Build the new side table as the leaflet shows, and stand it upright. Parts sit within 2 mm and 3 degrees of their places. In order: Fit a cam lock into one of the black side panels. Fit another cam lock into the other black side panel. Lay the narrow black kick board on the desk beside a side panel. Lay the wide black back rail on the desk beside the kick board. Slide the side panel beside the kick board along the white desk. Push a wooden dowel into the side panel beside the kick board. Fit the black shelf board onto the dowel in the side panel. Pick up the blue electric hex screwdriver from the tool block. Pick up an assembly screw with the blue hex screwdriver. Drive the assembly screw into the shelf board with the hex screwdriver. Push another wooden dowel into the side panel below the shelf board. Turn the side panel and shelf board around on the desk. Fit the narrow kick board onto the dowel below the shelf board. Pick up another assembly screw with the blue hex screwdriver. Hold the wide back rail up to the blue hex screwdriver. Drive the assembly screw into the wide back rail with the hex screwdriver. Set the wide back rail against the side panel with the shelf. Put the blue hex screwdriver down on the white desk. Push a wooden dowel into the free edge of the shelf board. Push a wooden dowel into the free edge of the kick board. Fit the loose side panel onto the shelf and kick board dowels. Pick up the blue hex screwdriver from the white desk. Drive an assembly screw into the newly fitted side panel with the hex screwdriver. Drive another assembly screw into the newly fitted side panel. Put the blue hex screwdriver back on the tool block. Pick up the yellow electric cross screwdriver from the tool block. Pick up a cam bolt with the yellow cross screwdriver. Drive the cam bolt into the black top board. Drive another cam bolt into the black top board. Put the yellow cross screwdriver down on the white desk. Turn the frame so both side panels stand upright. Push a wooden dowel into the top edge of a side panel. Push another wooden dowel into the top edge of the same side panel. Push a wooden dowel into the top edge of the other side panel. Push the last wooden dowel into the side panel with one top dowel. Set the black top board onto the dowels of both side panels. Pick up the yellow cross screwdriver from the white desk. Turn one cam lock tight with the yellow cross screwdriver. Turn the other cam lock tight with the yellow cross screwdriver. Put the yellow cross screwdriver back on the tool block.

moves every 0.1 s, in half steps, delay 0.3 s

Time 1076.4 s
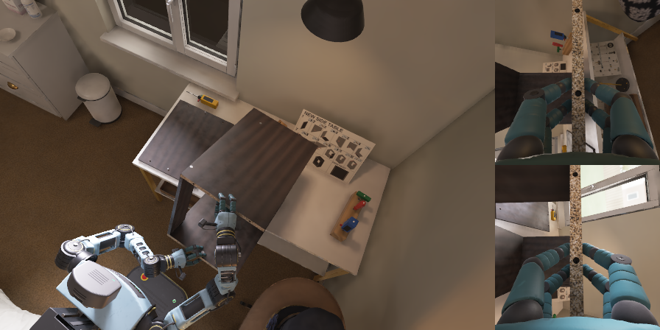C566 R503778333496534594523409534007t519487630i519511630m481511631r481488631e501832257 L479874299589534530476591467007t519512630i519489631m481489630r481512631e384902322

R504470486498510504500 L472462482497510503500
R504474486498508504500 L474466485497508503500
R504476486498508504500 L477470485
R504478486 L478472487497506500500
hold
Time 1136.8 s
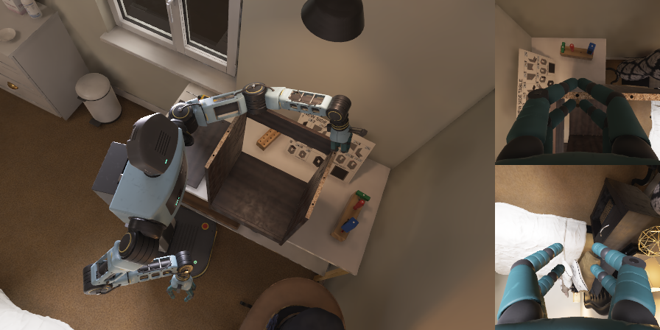C566 R459880258489587452598500479040t519472631i519528631m481528631r481472631e394810268 L614771384537591483457500410000t519507630i519493630m481491631r481511631e528749421

hold
L497500503
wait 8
L500506497
L503514497
L506520495
L505520496
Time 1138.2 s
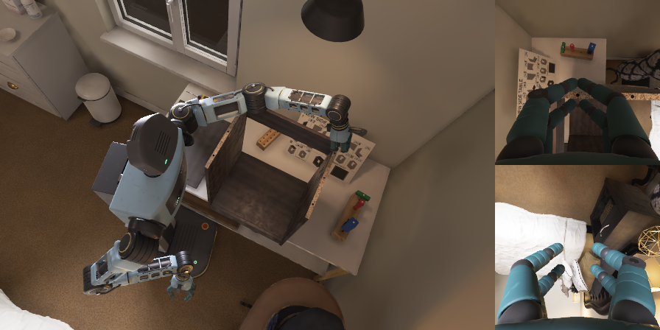C566 R459880258489587452598500479040t519472631i519528631m481528631r481472631e394810268 L614771385537591483457500410000t519507630i519493630m481491631r481511631e528749422

L503516497
L500514500
L498510501
L497508500
L497504500
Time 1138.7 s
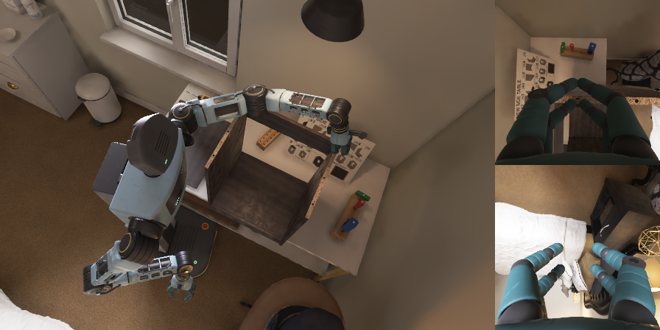C566 R459880258489587452598500479040t519472631i519528631m481528631r481472631e394810268 L615775384536591483457500410000t519507630i519493630m481491631r481511631e528751421

L497504500
L497504500
L496504501
L496504501
L496504501
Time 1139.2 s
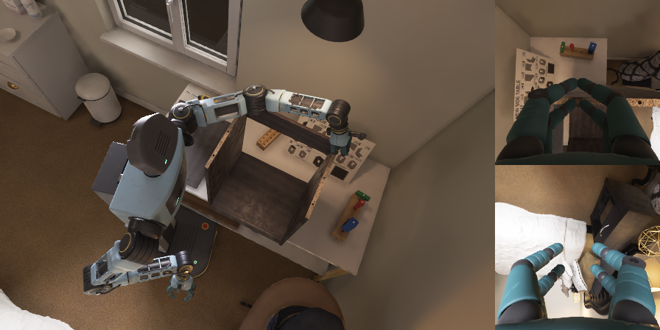C566 R459880258489587452598500479040t519472631i519528631m481528631r481472631e394810268 L615776384537591483457500410000t519507630i519493630m481491631r481511631e528752421

hold
L498504501
L498506501
hold
hold
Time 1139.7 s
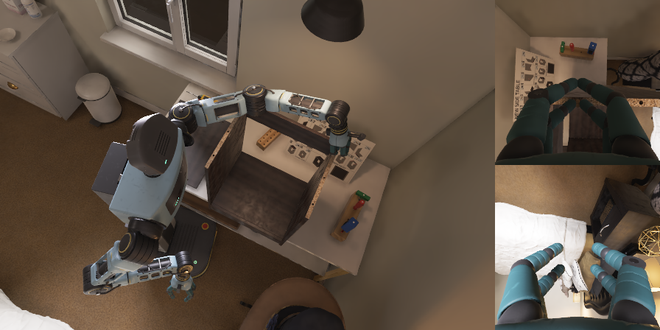C566 R459880258489587452598500479040t519472631i519528631m481528631r481472631e394810268 L615777384537591483457500410000t519507630i519493630m481491631r481511631e528753422

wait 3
Lt500501500i500500499m500502499r500497499
Lt500504500i500496500m500498500r500501500
Lt500507501i500493501m500496501r500503501
Lm500496501
Lm500497500r500502500
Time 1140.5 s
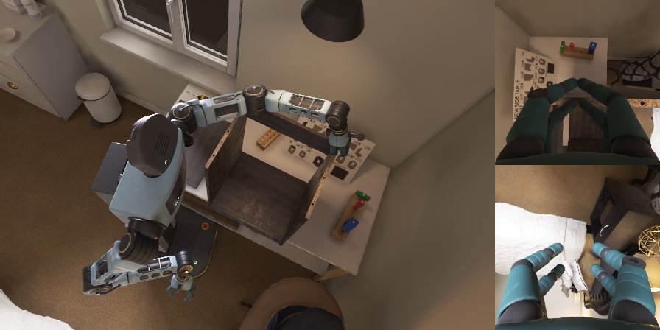C566 R459880258489587452598500479040t519472631i519528631m481528631r481472631e394810268 L615778384537591483457500410000t519508630i519493630m481490631r481511631e528753422

hold
L496496501
L496490501
L497476500
L497464500
L500468506
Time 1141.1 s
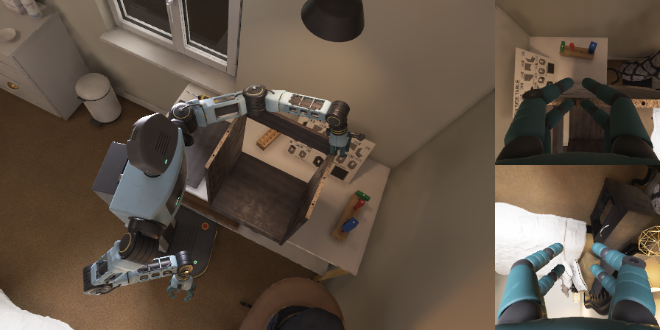C566 R459880258489587452598500479040t519472631i519528631m481528631r481472631e394810268 L615778384537591483457500410011t519514631i519487631m481486631r481514631e528753422

L502478512
L504492517
L504496517
L503500513
L501500507
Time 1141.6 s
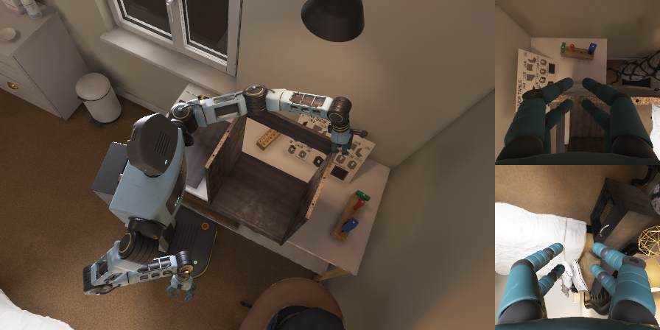C566 R459880258489587452598500479040t519472631i519528631m481528631r481472631e394810268 L616773385537591483457500410011t519514631i519487631m481486631r481514631e528750420

hold
L497500500
hold
hold
hold
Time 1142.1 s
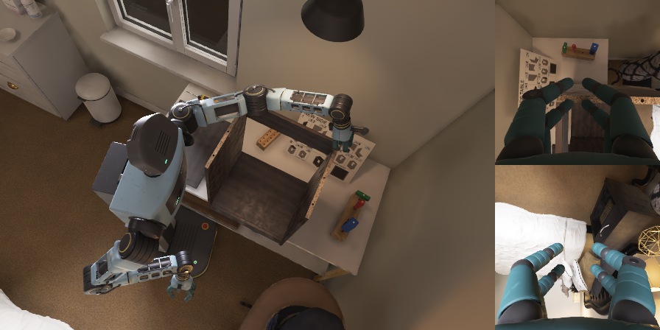C566 R459880258489587452598500479040t519472631i519528631m481528631r481472631e394810268 L617773387537591483457500410011t519514631i519487631m481486631r481514631e529750420

L497500500
L497502500
L496506498
L496508498
L497512500
L498514501
L498516501
L500520503
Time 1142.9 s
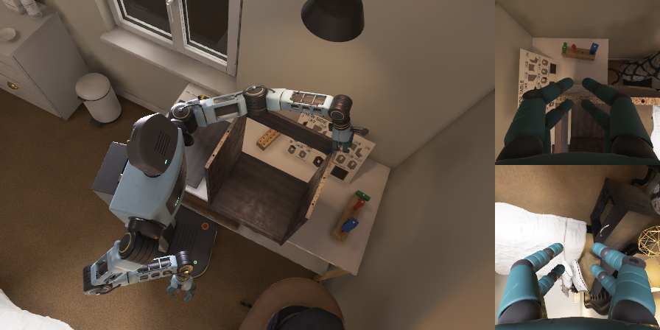C566 R459880258489587452598500479040t519472631i519528631m481528631r481472631e394810268 L617774387537591483457500410011t519514631i519487631m481486631r481513631e529750420

L500522503r500503502
L501524504
L501526504r500505503
L502528506r500506504
L502530506r500507504
